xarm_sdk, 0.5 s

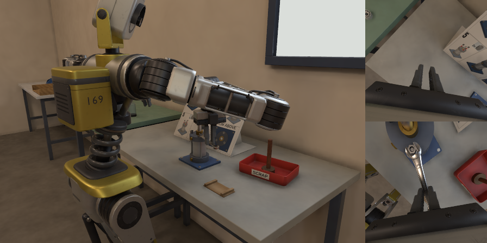R 340 -130 136, 2 -1 -100, 89 -46 2, 12. L 415 375 197, 37 16 -91, 39 -92 0, 16. Base. Camera -364 -765 473, 64 72 -26, 74 -67 -2
right.set_servo_cartesian([340.4, -130.3, 136.3, 179.1, 0.0, 62.7])
right.set_gripper_position(96)
left.set_servo_cartesian([414.6, 374.6, 196.7, -179.7, -23.9, 22.7])
left.set_gripper_position(125)
base.move(0.0, 0.0, 0.0)

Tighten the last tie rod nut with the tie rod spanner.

right.set_servo_cartesian([323.8, -119.3, 136.2, 180.0, 0.1, 56.5])
right.set_gripper_position(4)
left.set_servo_cartesian([413.6, 375.3, 196.9, -179.8, -24.1, 22.7])
base.move(-0.2, 0.1, 0.0)
